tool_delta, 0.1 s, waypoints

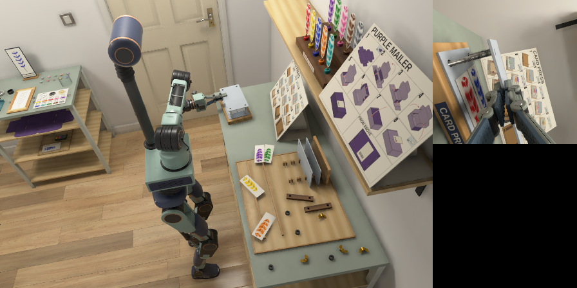R -113 1301 1579, 97 0 24, 0 -100 0, 3. Base. Camera 1399, -9 73 67, 99 12 0

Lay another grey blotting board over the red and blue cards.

R500495500500500500497 B500500500
